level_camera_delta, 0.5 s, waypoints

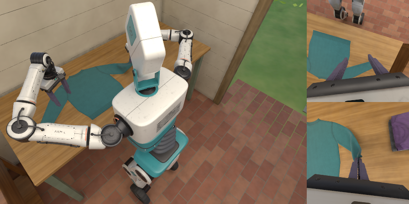R -144 912 1091, -25 96 12, 86 16 49, 4. L -466 779 616, 1 100 0, -33 0 -95, 81. Base. Camera 1053, 2 79 61, 100 -2 0

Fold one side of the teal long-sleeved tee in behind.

R469480457513477499497 L415526466499484501489 B500500500
